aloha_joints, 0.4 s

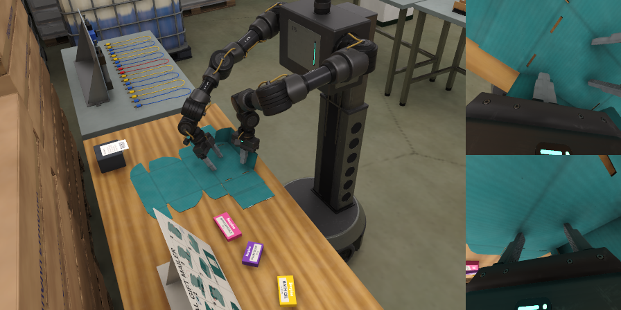R joints 77 -10 -129 30 -54 54 8, 559 -6 18, -36 36 -86, -70 -71 0, 79. L joints 87 6 -119 102 -63 -18 29, 470 72 39, 16 0 -99, 41 -91 7, 0. Torso joints 780. Base. Camera 1062 1253 1117, -33 -71 -62, -88 47 -7
[1.522, 0.113, -2.069, 1.773, -1.098, -0.306, 0.501, 0.00, 1.349, -0.174, -2.250, 0.520, -0.945, 0.945, 0.145, 0.72, 0.780, 0.000, 0.000, 0.000]

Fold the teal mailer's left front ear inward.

[1.507, 0.092, -2.068, 1.777, -1.103, -0.321, 0.528, 0.00, 1.328, -0.192, -2.295, 0.482, -0.913, 0.969, 0.161, 0.73, 0.779, 0.000, 0.000, 0.000]
